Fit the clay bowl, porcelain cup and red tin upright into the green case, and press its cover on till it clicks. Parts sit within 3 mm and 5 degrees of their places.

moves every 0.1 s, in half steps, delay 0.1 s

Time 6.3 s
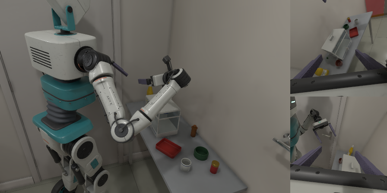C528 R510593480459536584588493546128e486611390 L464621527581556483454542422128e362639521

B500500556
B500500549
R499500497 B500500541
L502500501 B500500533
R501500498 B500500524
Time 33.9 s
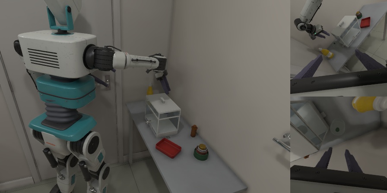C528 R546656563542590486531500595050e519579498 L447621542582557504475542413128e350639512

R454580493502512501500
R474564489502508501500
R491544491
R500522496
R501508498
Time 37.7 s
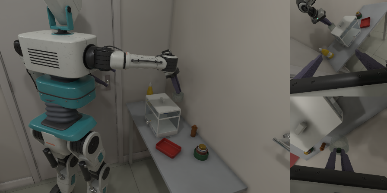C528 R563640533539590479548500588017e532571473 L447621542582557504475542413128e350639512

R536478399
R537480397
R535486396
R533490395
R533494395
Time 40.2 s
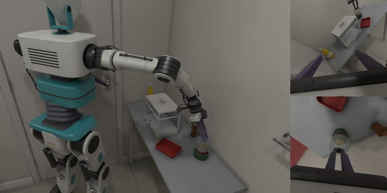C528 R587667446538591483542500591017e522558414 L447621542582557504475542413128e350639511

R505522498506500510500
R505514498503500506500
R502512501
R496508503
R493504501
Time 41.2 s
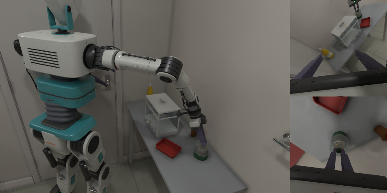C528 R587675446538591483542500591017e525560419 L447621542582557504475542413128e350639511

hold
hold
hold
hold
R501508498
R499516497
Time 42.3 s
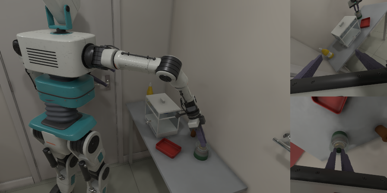C528 R587675446541590482541499591017e525561420 L446621542583556504475543413128e349639511

hold
hold
R495536497499500506500
R496524498500500504500
R497514501501500503500
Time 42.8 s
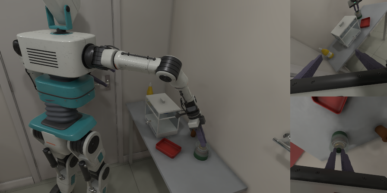C528 R587675446540590482541499591017e525561420 L446621542583556504475542413128e349639511

R498504499499500502500
R498498499500500500500
R498494499
hold
hold
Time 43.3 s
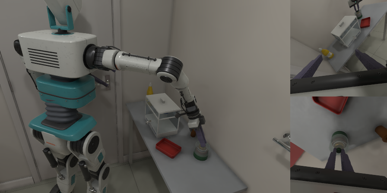C528 R586675446540590482541500591017e525560419 L447621542582557504475542413128e350639511

R501496503
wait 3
R500502500
R500504500500500500532
hold
hold
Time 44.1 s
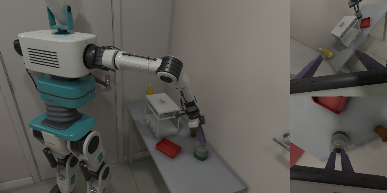C528 R587675446540590482541499591017e525560419 L447621542582557504475542413128e350639511

hold
hold
R500502500
R500500500
R497488501e495502488
R492472502500500500508
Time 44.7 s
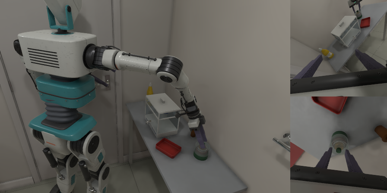C528 R587675446540590482541499591049e525560419 L447621542582557504475542413128e350639511

R480454503
R470440502500500500523
R458430502
R450426500500500500512
R450430500e462482457
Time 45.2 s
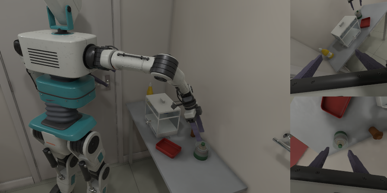C528 R579660447541590483541499591082e519556410 L447621542582557504475542413128e350639511

R454440500500502500506e465488463
R466456500
R478470499499500502500
R488486501
hold
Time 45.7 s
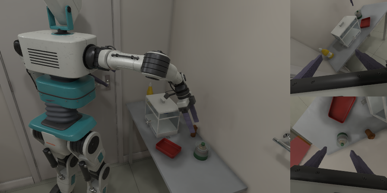C528 R569646447540590482541499591090e510551401 L447621542582557504475542413128e350639512

hold
hold
hold
hold
hold
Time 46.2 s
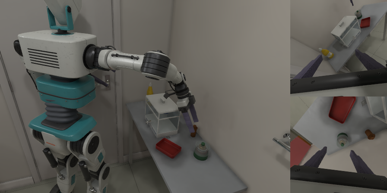C528 R569646447540590482541500591090e510551401 L447621542582557504475542413128e350639511

hold
hold
hold
hold
hold
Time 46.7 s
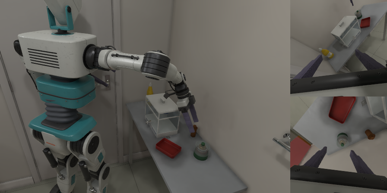C528 R569647447540590482541500591090e510551401 L447621542582557504475542413128e350639511

done
